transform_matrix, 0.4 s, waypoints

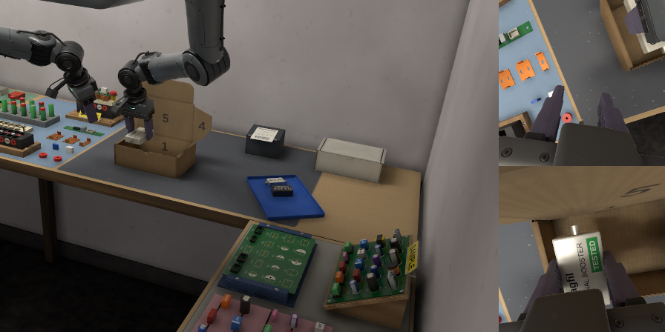R 407 76 97, 22 0 -98, 0 -100 0, 53. L 332 212 160, 38 0 -93, -53 -82 -21, 45. Base. Camera -976 -685 736, 87 25 -42, 31 -95 9
right matrix: 0.975 0.002 0.222 0.407 0.002 -1.000 0.000 0.076 0.222 0.001 -0.975 0.097; gripper: 0.053
left matrix: 0.758 -0.534 0.375 0.332 -0.575 -0.818 -0.002 0.212 0.308 -0.215 -0.927 0.160; gripper: 0.045
base: 0.000 0.000 0.000

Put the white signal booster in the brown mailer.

right matrix: 0.974 0.007 0.225 0.410 0.007 -1.000 0.003 0.076 0.225 -0.001 -0.974 0.034; gripper: 0.044
left matrix: 0.760 -0.529 0.377 0.332 -0.569 -0.823 -0.009 0.212 0.315 -0.208 -0.926 0.160
